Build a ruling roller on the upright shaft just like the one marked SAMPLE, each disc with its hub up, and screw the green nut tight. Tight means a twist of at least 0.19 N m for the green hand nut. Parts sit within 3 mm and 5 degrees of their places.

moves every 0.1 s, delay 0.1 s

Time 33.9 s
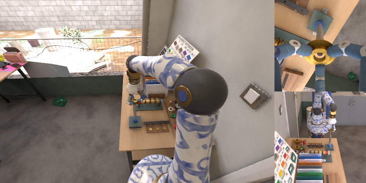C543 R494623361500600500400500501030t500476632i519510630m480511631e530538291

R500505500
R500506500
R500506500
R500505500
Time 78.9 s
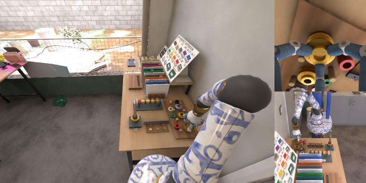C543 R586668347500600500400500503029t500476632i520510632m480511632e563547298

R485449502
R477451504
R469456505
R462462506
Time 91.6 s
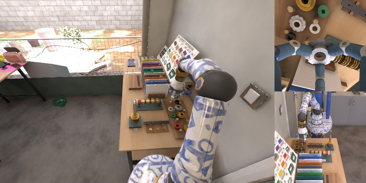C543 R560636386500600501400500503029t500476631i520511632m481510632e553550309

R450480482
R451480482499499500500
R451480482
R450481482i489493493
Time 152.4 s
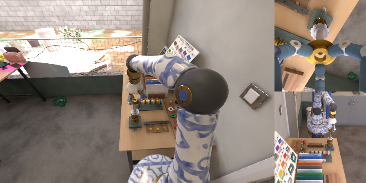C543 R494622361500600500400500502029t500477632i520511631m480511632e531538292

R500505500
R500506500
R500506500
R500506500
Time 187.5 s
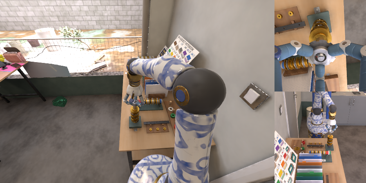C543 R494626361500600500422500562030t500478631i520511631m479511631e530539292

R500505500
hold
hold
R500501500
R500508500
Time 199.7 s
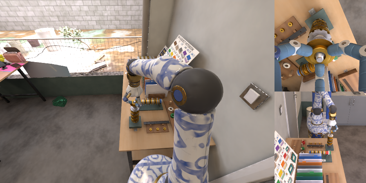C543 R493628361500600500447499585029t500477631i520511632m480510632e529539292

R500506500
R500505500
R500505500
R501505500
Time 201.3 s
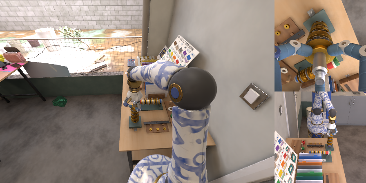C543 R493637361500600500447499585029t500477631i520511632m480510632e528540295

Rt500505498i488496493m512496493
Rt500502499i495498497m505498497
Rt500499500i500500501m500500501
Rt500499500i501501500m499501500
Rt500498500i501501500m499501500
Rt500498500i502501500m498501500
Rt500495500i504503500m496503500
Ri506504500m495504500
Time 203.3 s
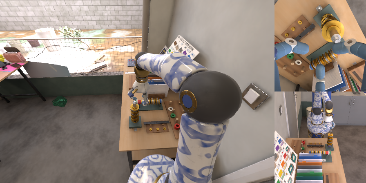C543 R505619359499600500460500592044t500470633i526515632m474515632e531536285

R552515492500519499500
R553515492500519500500
R553515492500518500500
R553515492500518499500
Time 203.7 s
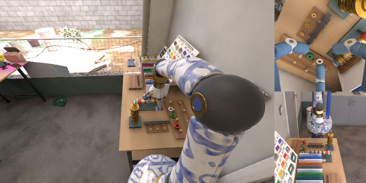C543 R527626356499600500486500599044t500470633i526515632m474515632e535535280

R552515492500519499500
R552516492500519499500
R552517492500518499500
R548523492499517499500
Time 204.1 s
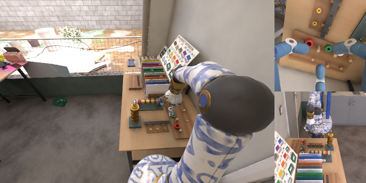C543 R549632353500600500512500599044t500470633i526515632m474515632e538535279

R543531493500516500500
R534540495500512500500
R525546496500508499500
R515550498500505499500e517513527
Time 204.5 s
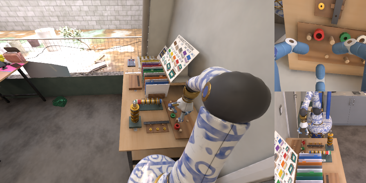C543 R566649350499600500533501594044t500470633i526515632m474515632e545538289

R506552499
R501544500
R499532500501500499500
R499518500
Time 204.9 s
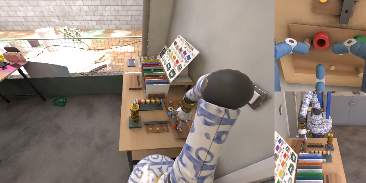C543 R568666350499600499535501594044t500470633i526515632m474515632e549542297

hold
hold
hold
hold
R498508500
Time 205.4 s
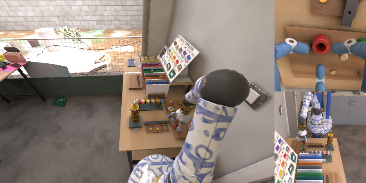C543 R568669350500600500535500594044t500470633i526515632m474515632e550544300

R497515500
R498518500
R500516500
R500510500
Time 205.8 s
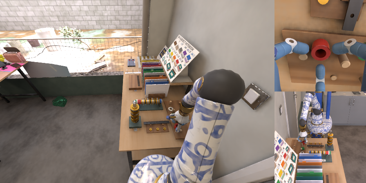C543 R567674350500600500535500594044t500470633i526515632m474515632e551546303

hold
hold
hold
Rt500503500i495497500m505497500
Rt500508500i491494500m509494500
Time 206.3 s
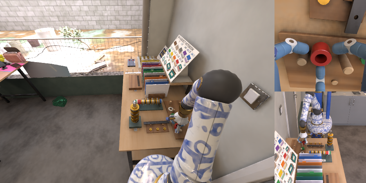C543 R567676350500600500535500594044t500470633i526515632m474515632e552547305

Rt500507500i491495500
Ri496498500m504497500
Rt500500499i497499498m503499498
Rt500504497i493496495m508496495
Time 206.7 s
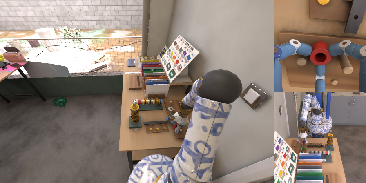C543 R567676350500600500535500594032t500476633i521512633m480511633e552547305

Rt500507495i488493492m512493492
Rt500508495i487493492m513493492
hold
hold
hold
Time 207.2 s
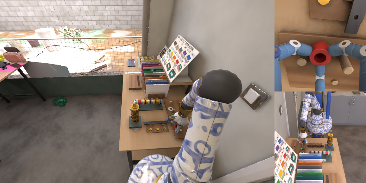C543 R567676350500600500535500594029t500476632i520511632m481511632e552547305

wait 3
R500496500
R500488500500499500500
R500475500500498500500
R499460500500496500500
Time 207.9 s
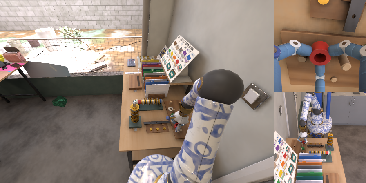C543 R567673350500600500534500594029t500476632i520511632m481511632e551546303

R494451501500494500500
R489447502499491500500
R482448503499488500500
R474451504499485500500
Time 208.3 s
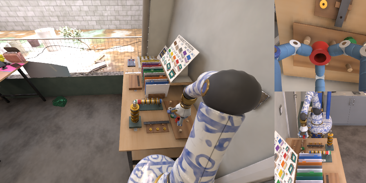C543 R564653350500600500525500597029t500476632i520511632m481511632e546539291

R467456505499482500500
R463462506499481501500
R460468507500481501500
R459472507500481501500
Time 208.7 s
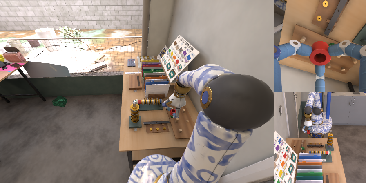C543 R550635352500600500500500600029t500476632i520511632m481511632e540535281

R458474507499480500500
R458475507499480500500
R456476507500481501500
R453478507500482501500
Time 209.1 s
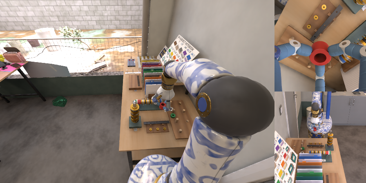C543 R533625355501600500472500596029t500476632i520511632m481511632e536534278

R450481508500484501500
R447486509500486501500
R447492509500489501500
R447498508500493500500
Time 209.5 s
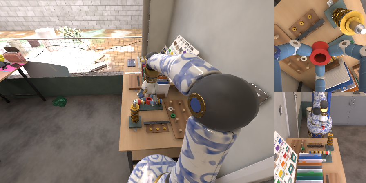C543 R512617358500600500452500588029t500476632i520511632m481511632e533535281

R454502507500496500500
R465503505
R480503503
R492501501
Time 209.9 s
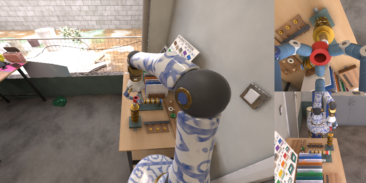C543 R495618361501600500447501585029t500476632i520511632m481511632e530537289

hold
hold
hold
R500501501
R500503501
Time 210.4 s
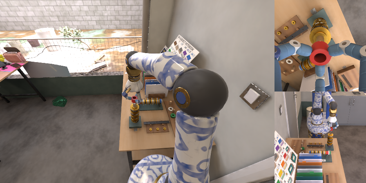C543 R493618361500600500447500585029t500476632i520511632m481511632e529538290

R501505502
R501506501
R501506500
R500506499t500507497i489493493m512494492
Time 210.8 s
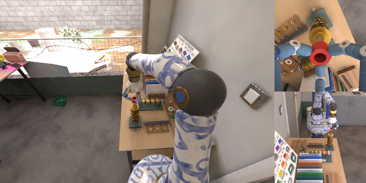C543 R494620361500600500447500585029t500476632i520511632m481511632e529538291

R500505500
R500505500
R500505500
R500506500
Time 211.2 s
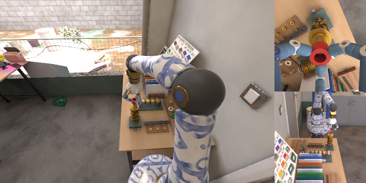C543 R494623361500600500447500585029t500476632i520511632m481511632e529538291

R500506500
R500506500
R500505500
R500505500
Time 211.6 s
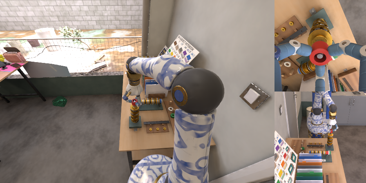C543 R494625361500600500447500585029t500476632i520511632m481511632e529539292

R500506500
R500506500
R500506500
R500505500
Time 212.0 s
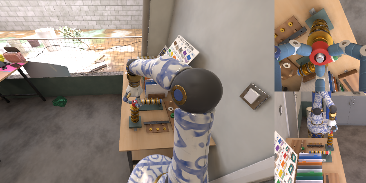C543 R494628361500600500447500585029t500476632i520511632m481511632e529539293

R500506500
R500506500
R500504500
hold
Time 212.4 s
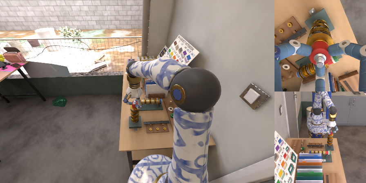C543 R494630361500600500447500585029t500476632i520511632m481511632e529539293

R500500500
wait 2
Rt500504498i493496496m507496496
Rt500501500i499499500m501500500
Rt500499500i501500500m499500500
Rt500498500i501501500m499501500
Rt500498500i502501500m498501500
Rt500497500i502501500
Rt500493501i507504501m492505501
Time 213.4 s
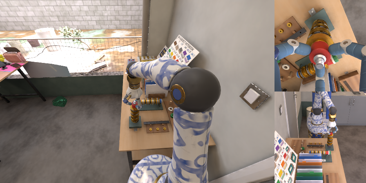C543 R494631361500600500447500585035t500473632i522512632m479512632e529539293

Rt500494501i506504501m493504501
hold
Ri502502501
R500495499
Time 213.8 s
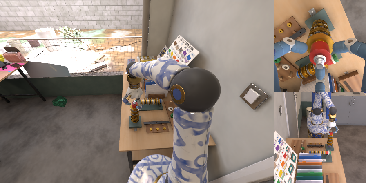C543 R494631361500600500447500585048t500467633i528515633m472516633e529539293

R500486498
R501475499
R503463500500499500500
R512467504500495500500
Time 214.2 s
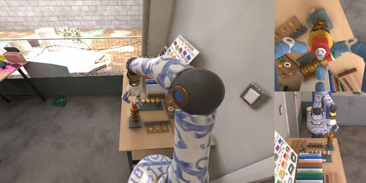C543 R494624361500600500447500585049t500467633i529516634m472516633e529538291

R530488512500488500500
R545508519499483500500
R551515521499481500500
R550515520500481500500
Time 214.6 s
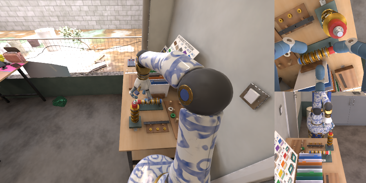C543 R507620366500600499433500574049t500467633i529516634m472516633e532538291

R550515520501481500500
R551516520501481500500e520508515
R551515520501481499500e522509516
R551514520501481499500
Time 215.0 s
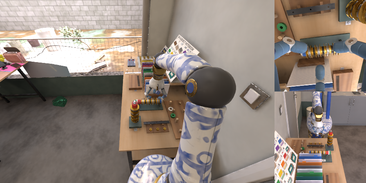C543 R528626375499600500415500553049t500467633i529516634m472516633e539541297

R550515520501481500500
R549516520501481500500
R549519520501482499500
R545525518501483499500
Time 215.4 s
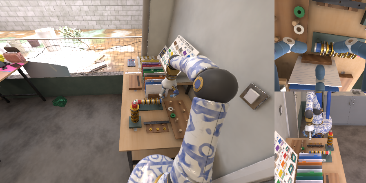C543 R549633384499600500404499527049t500467633i529516634m472516633e549546304

R539533516501485499500
R531542513501488499500
R520549509501492500500
R511553504
